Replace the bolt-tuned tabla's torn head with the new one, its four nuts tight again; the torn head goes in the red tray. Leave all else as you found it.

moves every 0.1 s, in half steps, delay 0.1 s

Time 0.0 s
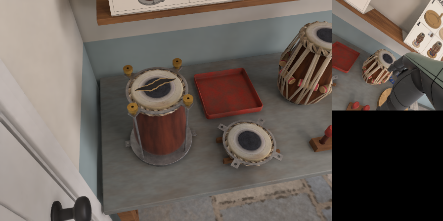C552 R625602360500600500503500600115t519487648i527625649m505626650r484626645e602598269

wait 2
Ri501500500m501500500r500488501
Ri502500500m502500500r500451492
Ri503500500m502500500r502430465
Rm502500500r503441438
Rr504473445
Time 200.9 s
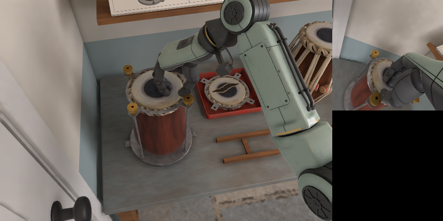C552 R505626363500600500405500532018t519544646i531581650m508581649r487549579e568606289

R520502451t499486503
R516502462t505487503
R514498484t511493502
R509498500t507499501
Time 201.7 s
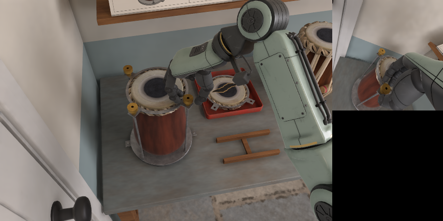C552 R510626357500600500405500532032t520530649i531581650m508581649r487549579e571608283

hold
R498502513
R495506521
R488504502
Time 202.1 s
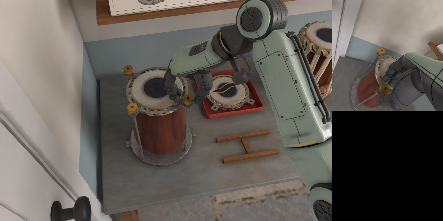C552 R510626358500600500405500532031t520531649i531581650m508581649r487549579e571608283

R477500478
R468500474
R462500484t502506499
R462500502t502510498
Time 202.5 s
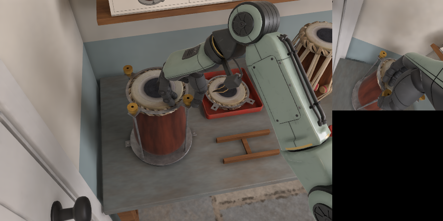C552 R505627355500600500405501532038t519523650i531581650m508581649r487549579e570608283

R467500519t500512498
R482500534t497511498
R500500538t495507498
R518500534t493502499
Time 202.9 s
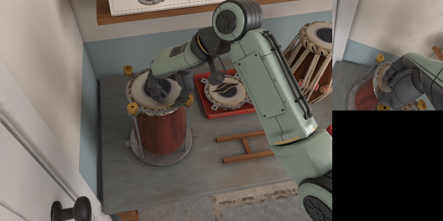C552 R499627359500600500405501532025t524537648i531581650m508581649r487549579e567607286

R531500525t494497500
R537500506t496493501
R534502487t498491502
R524502465t500490502
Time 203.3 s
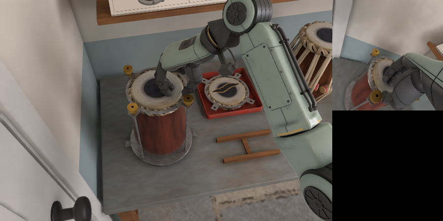C552 R506626363500600500405500532023t516539646i531581650m508581649r487549579e568606288

R514500454t502491502
R512498467t507494502
R512498489t508499501
R510498502t504501500
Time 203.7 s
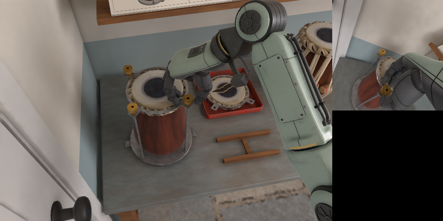C552 R509626356500600500405500532034t517528649i531581650m508581649r487549579e571608282

Rt501503500
hold
hold
hold
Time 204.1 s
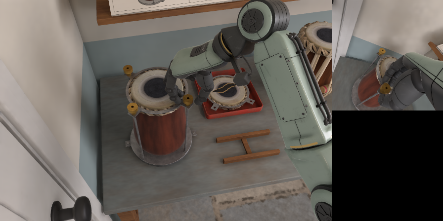C552 R510626357500600500405500532031t520531649i531581650m508581649r487549579e572608282

hold
Rt500502500m501499501
Rt500505500i500496501m501496501
Rt500505500m500495500
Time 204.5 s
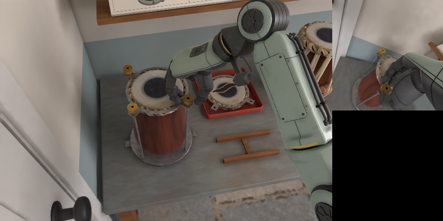C552 R510626357500600500405500532030t520531649i531581650m508581650r487549579e572608282

R500500500t500505500i500496500m500494500
Rt500499500i500494500m500494500
Rt500499500i500494500m500494500
Ri500494499m500500499
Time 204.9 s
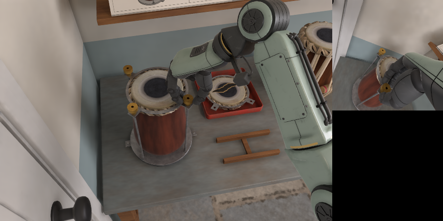C552 R510626357500600500405500532022t519534649i531575651m508575651r487549579e572608282

Rt501513497i499496498m499495497r500500499
Rt502524493i498493497m499491496r500500496
Rt502524493i498492497m499490496
R500500500500506500500t502520494r500500496
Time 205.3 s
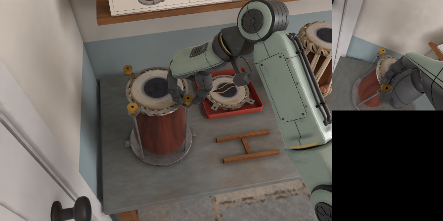C552 R510626357500600500405500532018t519536649i531573650m508574650r487549578e572608282

R498500501500532500500m500490496r500500497
R498500501500562500500r500500497
R500500500500572500500t502521493i499490496r500501497
R500500500502572499500t502524492i498489496m500489496r500501497
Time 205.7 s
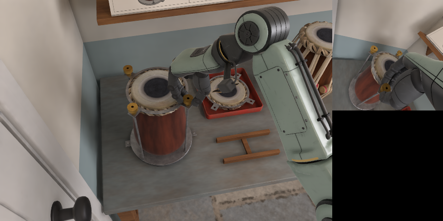C552 R510626357500600499420501560018t520537649i531573650m508573650r487549573e573609278

R498500501502572499500t502526491i498487496m500488495r500501497
R498500501502574499500t502528490m499487494r500501497
R498500501500574500500r500501497
R498500501500572500500r500501498
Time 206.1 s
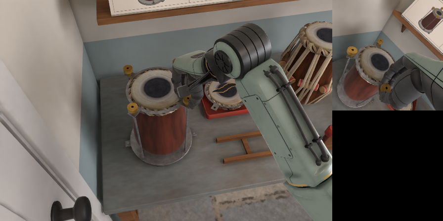C552 R510626357500600500464500593017t519537649i531573650m508573650r487550569e572610272

R498500501502574499500
R498500501501576497500
R499500503499580498500
R499500503499576498500
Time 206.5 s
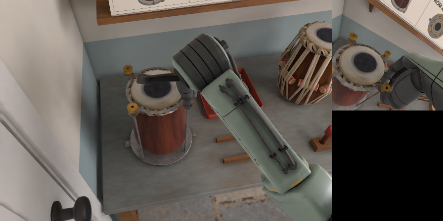C552 R510626357500600500521500598016t518537648i531573650m507572649r487551568e566609274

R499500503499546498500
R501500502499516498500
Rt506528490i497487495m500488495r500501500
hold
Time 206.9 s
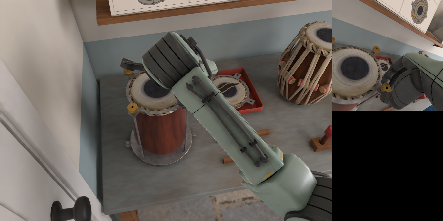C552 R510626357500600501549500587016t518537648i531572650m507572649r487551568e559607278

Rt504520494i498491497m500492497
Rt500506498i500497499m500498499r500499500
Rt499500500i501500500m500501500
Rt499500500i500501500
Rt499500500m500501500
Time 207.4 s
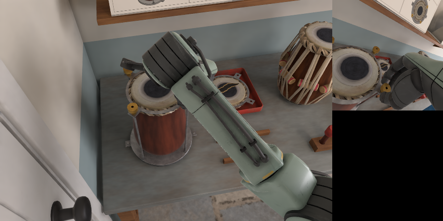C552 R510626357500600500549500587018t518536649i532573650m507573650r487551568e558607278

R500500500i499501500m500501500
Rt500498500i500504500m500504500
Rt500495500i500508500m500507500r500499504
R500500500t501495499m501506500r500498507
Rt501498500i499503500r500498509
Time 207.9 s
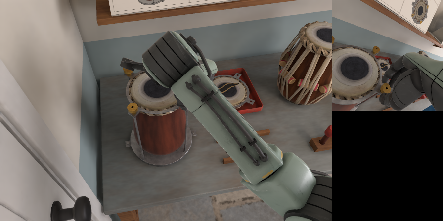C552 R510626357500600500549500587027t518532649i531578650m507578650r487551568e558607279

Rt501501500r500499507
Rr500500505
R500500500500492500500t501501500
R500500500500460500500
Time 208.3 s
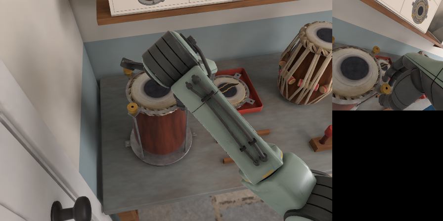C552 R510626357500600500548500587032t519531649i531581650m508581650r487549578e558607279

R500500500498430501500
R502500499501422502500
R502498499501424502500
R502498499501426502500
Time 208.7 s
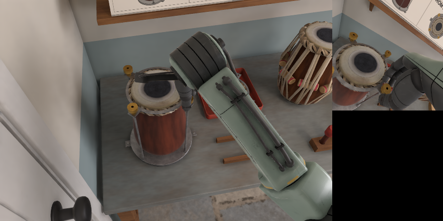C552 R510626357501600500507500600031t519531649i530581650m508581650r487549579e567609274

R501500502501426502500
R501500502501428502500
R500500500501428502500
R502500499501444502500
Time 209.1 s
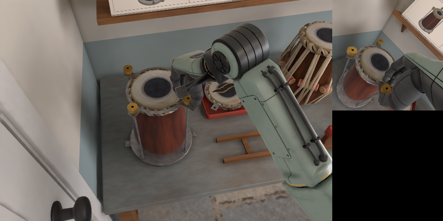C552 R510626357501600500452500588031t519531649i530581650m508581650r487549579e573610272

R503500501499474503500
R500500500498494501500
hold
hold
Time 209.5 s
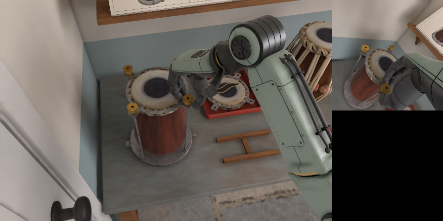C552 R510626357500600500431500573031t519531649i530581650m508581650r487549579e573610274

Rt500504500i500496500m500497500
Rt500505500i500495500m500495500
Rt500505500i500495500
Rt500504500i500495500m500495500
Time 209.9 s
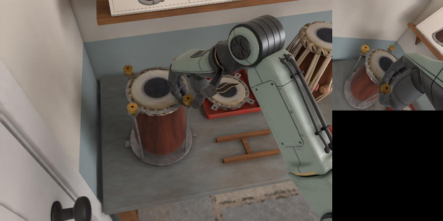C552 R510626357500600500432500573027t519533649i530579650m508580650r487549579e573610274

Rt500499500i500495500m500495500
Ri500494500m500495500
Rt500506498i500497499m500499499
Rt502518495i499494497m500495497r500500498
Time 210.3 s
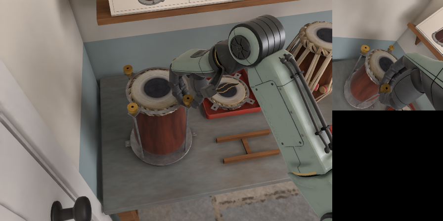C552 R510626357500600500432500573021t519534649i531573651m508574650r487549579e573610274

Rt503528491i498490495m499491495r500500496
Rt503529490i498487495m499489495
R498498501500516500500r500500497
R498498501500546500500m500489495r500500497
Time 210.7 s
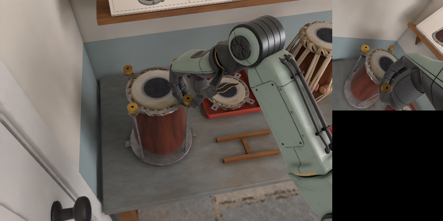C552 R510626357500600500432500573017t519537648i531573649m507573649r487549576e573610273

R499498503500564500500r500500497
R501498502502570499500r500501497
R500498500502572499500r500501497
R499498503500574500500
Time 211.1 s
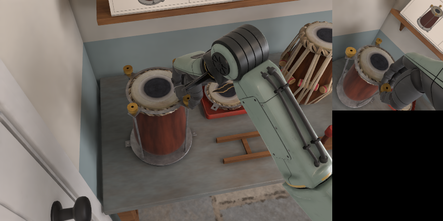C552 R510626357500600500468500595017t518538648i532572649m508574649r487549572e572610271

R501498502500578500500t507527491m499487495r500501497
R501498502499580498500
R501498502499578498500
R501498502501554497500t510527491r500501499
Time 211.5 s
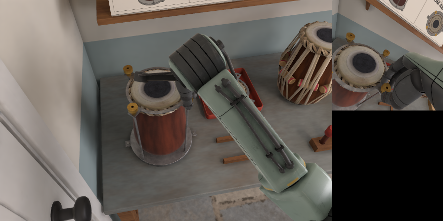C552 R510626357499600500519500598016t515538648i532572649m508574649r487550569e564609275

hold
Rt513527491
hold
Rt512523492i497490496m500489495
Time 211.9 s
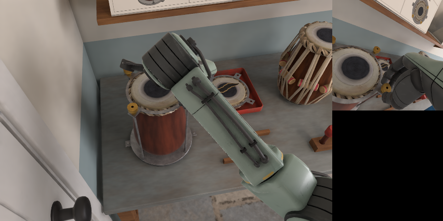C552 R510626357500600501548499588015t514538648i532571649m507574649r487552568e559607278

R503498501502502504500t505510498i498496499m500496498
R503498501507502505500t499500500i500501500m500501500
R504488498513500507500
R503474496517500511500t501500500i500501500m500501500
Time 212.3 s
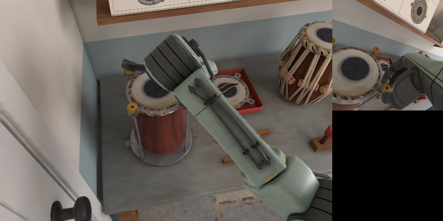C552 R510626357498600503548498588018t513537648i532572650m507574649r487552568e560608277

R504462491520500512500m500501500
R506452486519498510500t501498500i500503500m500503500r500500501
R503456476518484504500t503494500i500507500m500506500r500498505
R504466469519466497500t504491500i499510500m500509500r500499506
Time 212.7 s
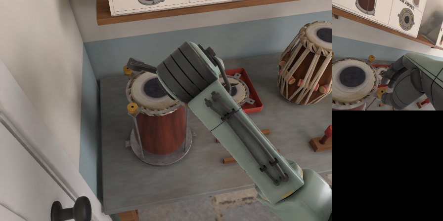C552 R511618356489598517548490587020t514536648i532574649m507576649r487552568e565609272

R507472461517456493500t504490500i499512500m501511500r500499506
R510474454515452494500t503491500i499510500m501510500r500499506
R510476454517454498500r500498505
R510480459518458500500r500499504
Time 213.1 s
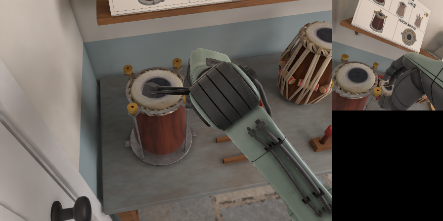C552 R512611348486595526520477595043t518525648i531587649m508588649r487550576e577612262

R506488472512472501500
R502496490504488503500r500500501
hold
hold
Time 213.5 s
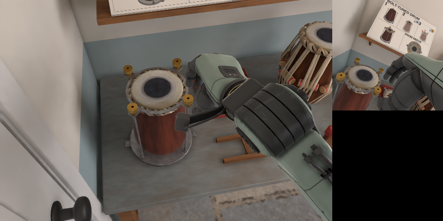C552 R513607342479593531499468595049t519522648i531590649m508591649r487549579e588611254

hold
R502500499
hold
R502500499
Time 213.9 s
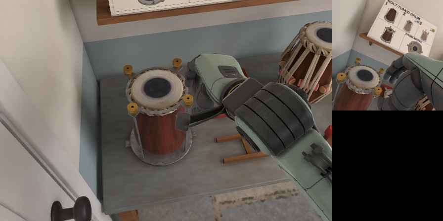C552 R513608342479593531499468595049t519522648i531590649m508591649r487549580e589611254

hold
hold
hold
hold
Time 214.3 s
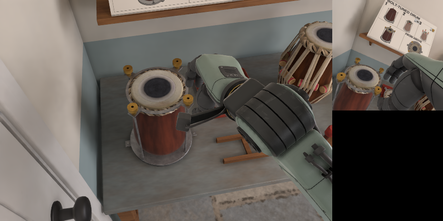C552 R513608342479593531499468595049t519522648i531590649m508591649r487549580e589611254

hold
hold
hold
hold
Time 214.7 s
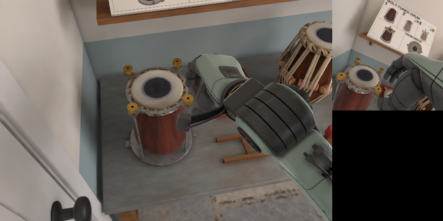C552 R513608342479593531499468595049t519522648i531590649m508591649r487549580e589611254

hold
hold
hold
hold
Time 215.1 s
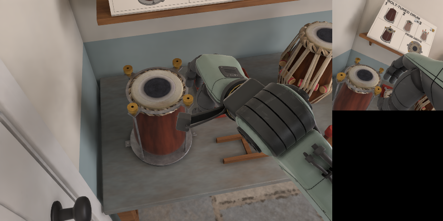C552 R513608342479593531499468595049t519522648i531590649m508591649r487549580e589611254

done
